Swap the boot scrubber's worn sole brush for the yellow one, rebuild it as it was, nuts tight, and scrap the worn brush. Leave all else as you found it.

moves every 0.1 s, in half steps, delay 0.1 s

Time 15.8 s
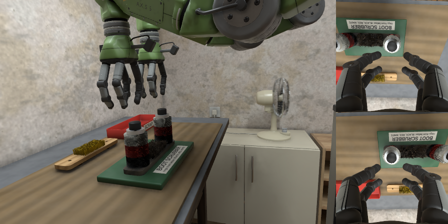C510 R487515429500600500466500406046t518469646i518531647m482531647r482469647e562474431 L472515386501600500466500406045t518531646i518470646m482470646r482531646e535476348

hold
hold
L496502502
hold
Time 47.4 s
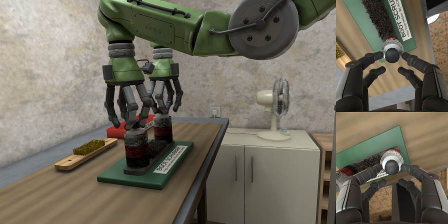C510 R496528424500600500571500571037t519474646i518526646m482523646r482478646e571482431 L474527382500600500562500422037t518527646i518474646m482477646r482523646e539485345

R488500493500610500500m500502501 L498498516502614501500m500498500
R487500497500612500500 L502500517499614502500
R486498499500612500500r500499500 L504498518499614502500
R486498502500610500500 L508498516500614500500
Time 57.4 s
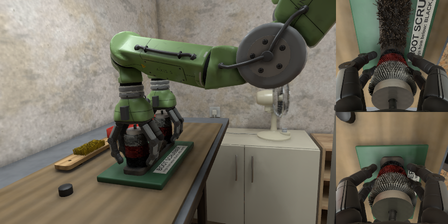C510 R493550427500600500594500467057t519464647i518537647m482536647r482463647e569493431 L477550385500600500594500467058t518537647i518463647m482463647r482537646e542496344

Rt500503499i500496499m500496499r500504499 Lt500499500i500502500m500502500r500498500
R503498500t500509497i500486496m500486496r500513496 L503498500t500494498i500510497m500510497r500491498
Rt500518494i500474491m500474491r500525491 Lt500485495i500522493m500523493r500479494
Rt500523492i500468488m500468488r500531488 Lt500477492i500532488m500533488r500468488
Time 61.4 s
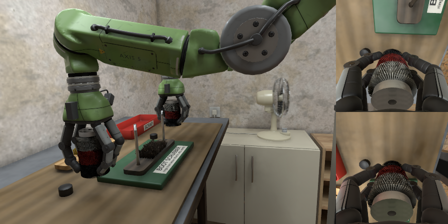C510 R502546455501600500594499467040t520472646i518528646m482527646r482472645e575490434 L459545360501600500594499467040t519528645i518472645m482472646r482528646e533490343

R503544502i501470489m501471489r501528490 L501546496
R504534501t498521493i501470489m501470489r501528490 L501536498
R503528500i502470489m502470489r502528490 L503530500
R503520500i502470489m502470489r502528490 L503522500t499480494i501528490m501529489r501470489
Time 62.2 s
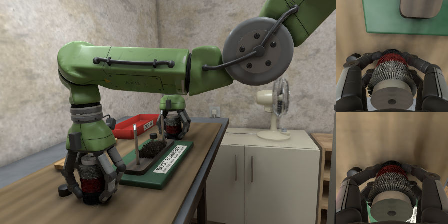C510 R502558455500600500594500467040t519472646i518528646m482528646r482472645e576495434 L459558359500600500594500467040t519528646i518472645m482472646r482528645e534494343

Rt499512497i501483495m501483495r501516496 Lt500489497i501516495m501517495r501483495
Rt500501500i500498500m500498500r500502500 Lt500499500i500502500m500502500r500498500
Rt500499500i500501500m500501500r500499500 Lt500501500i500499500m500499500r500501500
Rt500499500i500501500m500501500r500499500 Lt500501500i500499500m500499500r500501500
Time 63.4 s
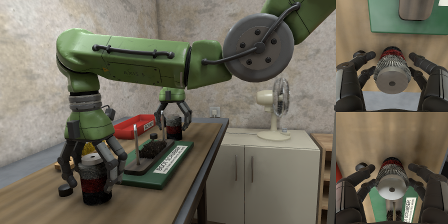C510 R502547455500600500594500467068t518458646i518542646m482542646r482458646e576493434 L459551359500600500594500467069t518543646i518458646m482458646r482542646e534493343

R497408488 L502424501
R491440468e488470499 L500428500
R482472438e488482496 L496440502
R470492404 L488458506
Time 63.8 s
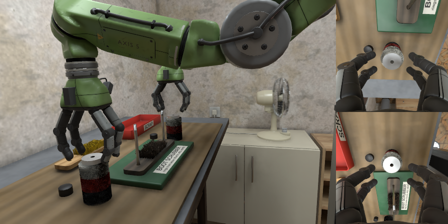C510 R501531451500600500594500467068t518458646i518542646m482542646r482458646e574486434 L458535360499600500594501467069t518542647i518458647m482458646r482542647e533488343

R461506382 L475476513
R459520373 L460488520
R459534373 L445496529
R460548378 L434500537
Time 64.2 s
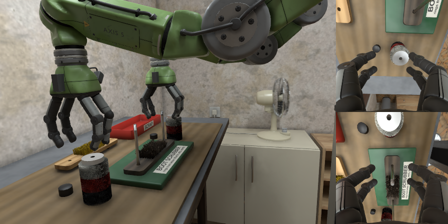C510 R493534426500600501594500467068t518458646i518542646m482542646r482458646e569487431 L452531363500600500594500467068t518542647i518458647m482458646r482542647e527484345

R464556392 L430500539
R471556413 L434500537
R482552441 L446500532
R493548467 L459500524
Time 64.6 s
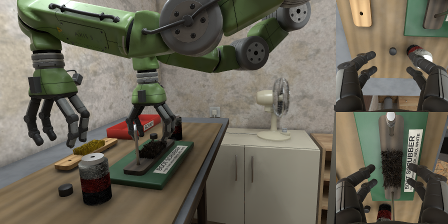C510 R485545405501600501594500467068t518458646i518542646m482542646r482458646e560490426 L437531371501600500594499467068t518542647i518458647m482458646r482542647e512481350

R500538487 L477498517
R502520497 L491498508
hold
hold
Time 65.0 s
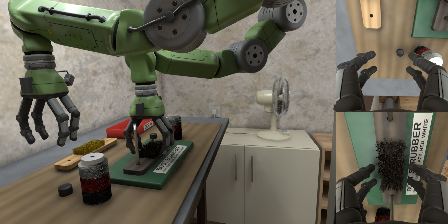C510 R484552402500600500594500467068t518458646i518542646m482543646r482458646e558492424 L432532374500600500594500467068t518542647i518458647m482458646r482542647e506479352

hold
hold
hold
R500498503
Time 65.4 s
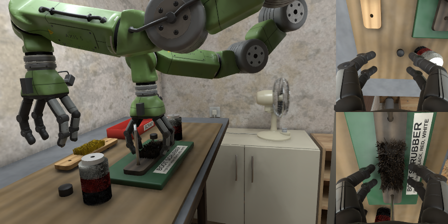C510 R484552402500600500594500467068t518458646i518542646m482543646r482458646e558492424 L432532373500600500594500467068t518542647i518458647m482458646r482542647e506479352

hold
hold
hold
Rt500505500i500495500m500495500r500505500 Lt500498500i500503500m500503501r500497500
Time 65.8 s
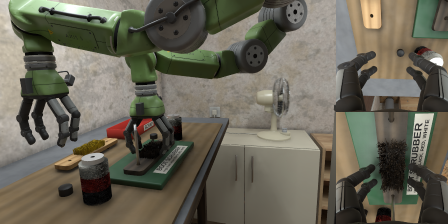C510 R484552403500600500594500467068t518458646i518542646m482543646r482458646e558492424 L432532373500600500594500467068t518542647i518458647m482458646r482542647e506479352

Rt500511500i500489500m500489500r500511500 Lt500487498i500518497m500518498r500482497
Rt500512500i500488500m500488500r500512500 Lt500496499i500505499m500506500r500495499
Rt500511500i500488500m500488500r500512500 Lt500502500i500497500m500497500r500503500
Rt500503500i500495500m500495500r500505500 Lm500491501
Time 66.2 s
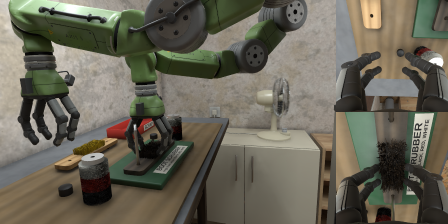C510 R484552403500600500594500467047t518469646i518532646m482532646r482468646e558492424 L432532373500600500594500467052t518535646i518467646m482468646r482533646e506479352

Rt500515496i500477493m500477494r500522494
Rt500531488i500456479m500457480r500543480
Rt500541479i500445465m500446466r500555466
R503494500i500446466r500554466
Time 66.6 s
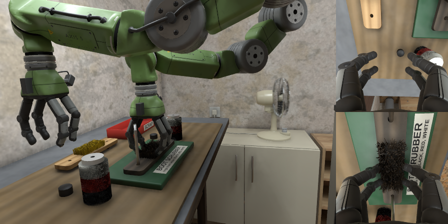C510 R484552403500600500594500467041t518471646i518529646m482528646r482471646e558492424 L432532373500600500594500467063t518540647i518461646m482460647r482539646e506479352

R503482500
R502466501r500553467
R502448501
R504434501
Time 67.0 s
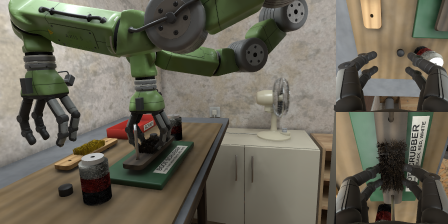C510 R484547403500600500594500467041t518472645i518529646m482529646r482472646e558491424 L432532373500600500594500467063t518540647i518461646m482460647r482539646e506479352

R504428501
R502428501
R502428501
R502426501
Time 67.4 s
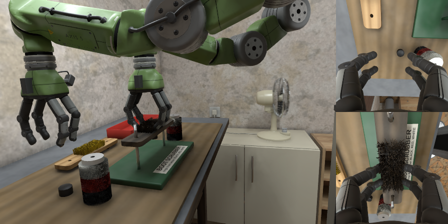C510 R484532403500600500594500467041t518472645i518529646m482529646r482472646e557487424 L432532373500600500594500467063t518540647i518461646m482460647r482539646e506479352

R503428500
R497442520
R485468566
R475490605500502500500 L504500508
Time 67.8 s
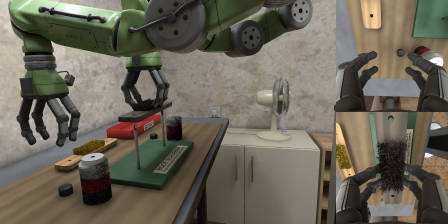C510 R483519406500600500594500467041t518472645i518529646m482529646r482472646e555480424 L432532373500600500594500467063t518540647i518461646m482460647r482539646e506479352

R469498623 L505502524
R468500627 L504506544
R470502628 L505508566
R471508627 L508512582500502500500
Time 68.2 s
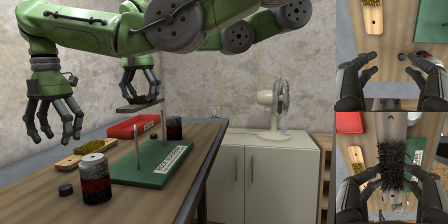C510 R476519431500600499594500466041t518472645i518529646m482529646r482472646e552478431 L432533380500600500594500467063t518540647i518461646m482460647r482539646e506479354

R470514625 L508514592
R469522623 L507516596
R470530621 L507516596
R472540619 L509516597
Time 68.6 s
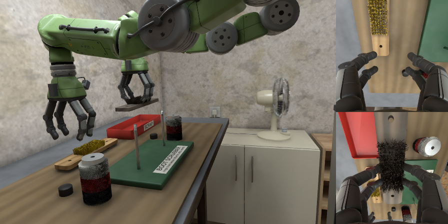C510 R469523458500600499594499466041t518472645i518529646m482529646r482472646e544476440 L433536399500600500594500466063t518540647i518461646m482460647r482539646e503478363

R471546617 L509516597502502501500
R472550612 L508514592
R472554609 L506512580
R474550596 L506508565
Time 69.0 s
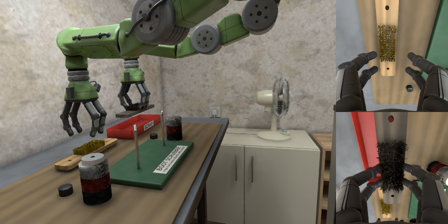C510 R463534482501600499594499466041t518472645i518529646m482529646r482472646e535475451 L434540420500600499594500465063t518540647i518461646m482460647r482539646e499473374

R480538575 L504504544
R488524546 L505502524
R497508518
hold
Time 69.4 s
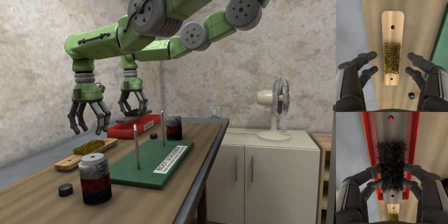C510 R459542497500600499594499466041t518472645i518529646m482529646r482472646e528470461 L435542429500600500594500465063t518540647i518461646m482460647r482539646e496467381

R502496494502502501500
hold
hold
hold
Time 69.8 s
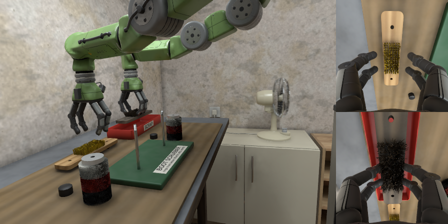C510 R459542497500600500594500465041t518472645i518529646m482529646r482472646e528471462 L435541428500600500594500465063t518540647i518461646m482460647r482539646e496467381

hold
R501496496 L501496496
R502496494
hold
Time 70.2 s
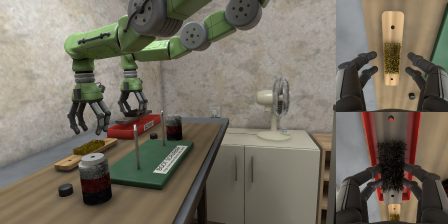C510 R459542497500600500594500465041t518472645i518529646m482529646r482472646e528471461 L434541428500600500594500465063t518540647i518461646m482460647r482539646e496467381

hold
hold
R502502497 L502498494500528500500
R502508497 L502498491500558500500
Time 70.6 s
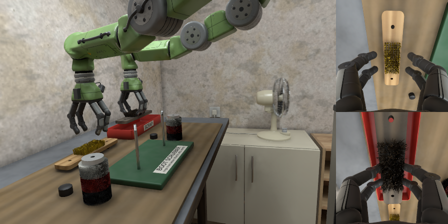C510 R459542497500600500594500465041t518472645i518529646m482529646r482472646e528471461 L434541428500600500593500463063t518540647i518461646m482460647r482539646e496467381

R502512497 L501500488500584500500
R504514495500498500500 L500500487500598500500
R505516496 L500500487500608500500e493482500
R505518496 L500498487500610500500
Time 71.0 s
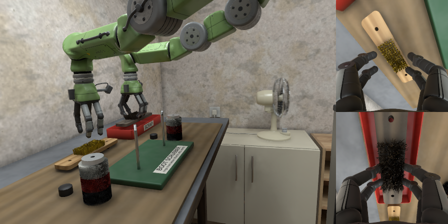C510 R459545496500600499594500466041t518472645i518529646m482529646r482472646e528471461 L434542427500600500553500415063t518540647i518461646m482460647r482539646e496467381

R504518498 L500498487500610500500
R502514497 L500500487500610500500
R502512497 L500500487500610500500
R502510497 L500498487500608500500
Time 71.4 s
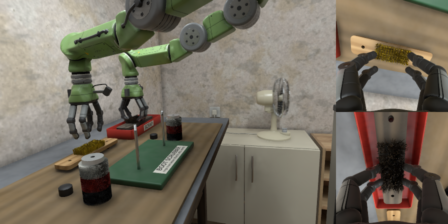C510 R459549496500600499594500466041t518472645i518529646m482529646r482472646e527472462 L433542425500600500476500403063t518540647i518461646m482460647r482539646e495465380

R504508498 L500498487500610500500
R504504498 L500498487500610500500
R502504497 L500500487500610500500
R502506497 L500502487500610500500e495498496
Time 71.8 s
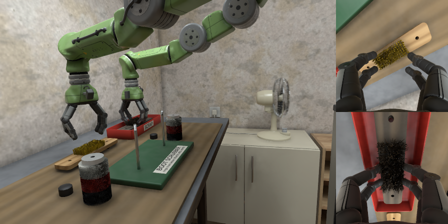C510 R459552497500600499594500466041t518472645i518529646m482529646r482472646e527472462 L432542423500600500414500450063t518540647i518461646m482460647r482539646e495463379

R502506497 L500504487500608500500e498508496
R505506496e493496502 L500510487500602500500
R502504497e493488502 L500522490502574501500
R502504497 L502536494502542501500
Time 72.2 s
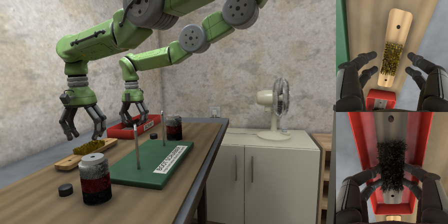C510 R459554496500600499594500466041t518472645i518529646m482529646r482472646e527473462 L432544421500600500403500523063t518540647i518461646m482460647r482539646e494464378

R502506497 L505546494500516500500
R504504498 L502538497
L504524498
R504500498
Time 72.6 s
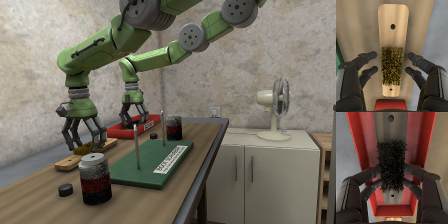C510 R459555496500600500594500466041t518472645i518529646m482529646r482472646e526472462 L432553420500600500406500534063t518540647i518461646m482460647r482539646e492464379

hold
hold
hold
hold
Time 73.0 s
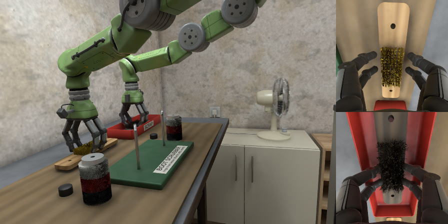C510 R459555497500600500594500466041t518472645i518529646m482529646r482472646e526472462 L432554421500600500406500533063t518540647i518461646m482460647r482539646e492464379

R504500495500498500500t500521492i500468488m500469488r500531488 Lt500494500i500506500m500506500r500494500e498504499
Rt500499500i500499500m500499500r500501500 L502498497t500489500i500511500m500511500r500489500
Ri500501500m500501500r500499500 Lt500488500i500512500m500512500r500488500
Rt500499500i500501500m500501500r500499500 Lt500499500i500502500m500502500r500498500
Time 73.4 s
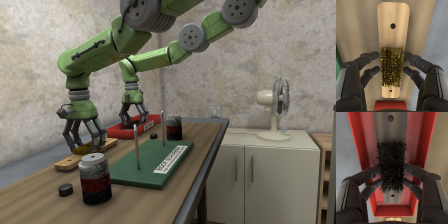C510 R459555496500600500594500467044t518470646i518530646m482530646r482470646e526472462 L432554421500600500406500533048t518532647i518468647m482467647r482532646e492465379

R504502498t500499500i500501500m500501500r500499500 Lt500488496i500518495m500518495r500482495
R504498498t500498500i500502500m500501500r500499500 Lt500471489i500540483m500540483r500461483
R504484498t500495500i500505500m500505500r500495500 Lt500458479i500555466m500555466r500445466
R504468498t500495500m500505500r500495500 Lt500459479m500555466
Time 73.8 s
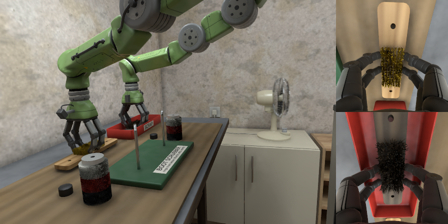C510 R459555496500600499594500467048t518468646i518532646m482532646r482468646e526472462 L432554421500600500406500533041t518529646i518471646m482471646r482528646e492465379

R504456498t500497501 Li500554466m500554466
R505450496
R510450490
R515454484 L504494495
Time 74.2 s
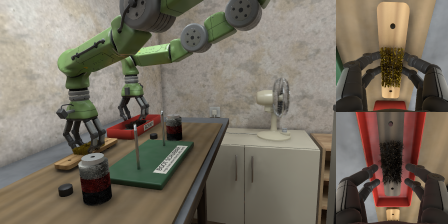C510 R460546496500600500594500467056t518464646i518536646m482536646r482464646e528472461 L432554421500600500406500533041t518528645i518471646m482471646r482528646e492465379

R529462472 L504484495e502508497
R542468459r500500501 L505470496e509514494
R554472446 L516448492e520516487
R562472439t500499500 L527424488
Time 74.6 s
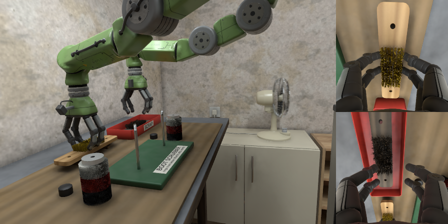C510 R466539490499600500594501467056t518464647i518536646m482536646r482464647e535475457 L432550421500600500406500533041t518528645i518471646m482471646r482528646e494467378

R566474437 L553410477
R566474437 L576404470
R567478435 L598416464
R567482435 L609428460e582506455
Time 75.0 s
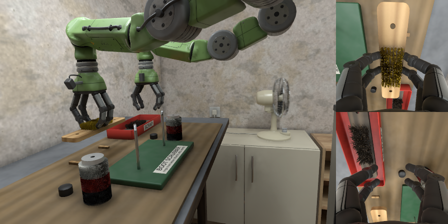C510 R479533477499600500594501467057t518463647i518536646m482536646r482464647e549481448 L444531416499600501406499533041t518528645i518471646m482471646r482527646e505472371

R564490436 L613446458e584500453
R564494436 L609460460e579500452
R563500437 L604478463e574504453
R558502444 L595488464
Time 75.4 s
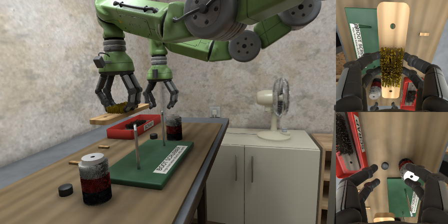C510 R493531464499600500594501467057t518463647i518536646m482536646r482464647e563484440 L467521408499600501406498533041t518528645i518471646m482471646r482527646e524474361

R547504455 L586498467
R534502466 L571502473
R519502482 L542504484
hold
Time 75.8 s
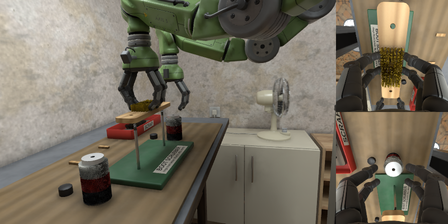C510 R502531455500600500594500467057t518463647i518536646m482536646r482464647e574485435 L483520402499600501406499533041t518528645i518471646m482471646r482527646e538476351

R500500500500502500500
hold
hold
hold
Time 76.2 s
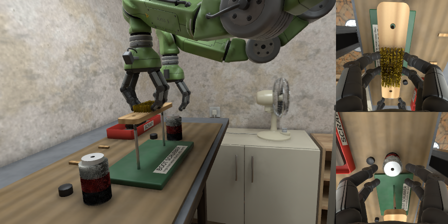C510 R502532455500600500594500466057t518463647i518536646m482536646r482464647e574486435 L483521402500600500406500533041t518528645i518471646m482471646r482527646e539476351

L505498496
R504498498
hold
R503500500
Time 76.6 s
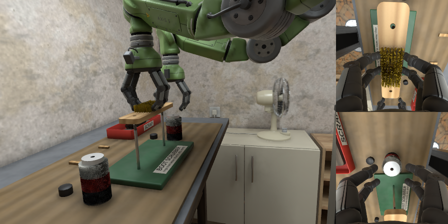C510 R502531455500600500594500466057t518463647i518536646m482536646r482464647e575486435 L484521401500600500406500533041t518528645i518471646m482471646r482527646e539476350

hold
hold
hold
L503504500
